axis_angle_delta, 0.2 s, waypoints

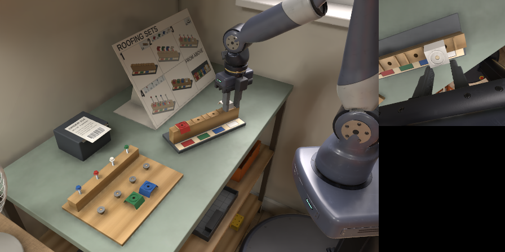R 341 -225 95, 0 0 -100, -88 -47 0, 33. Base. Camera 554 616 672, -8 -79 -61, -100 9 1

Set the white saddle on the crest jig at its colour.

position: -1.1 -1.3 -0.4; rotation: -0.69 0.71 0.16 0.4; gripper: 2.8
base: 0.0 0.0 0.0
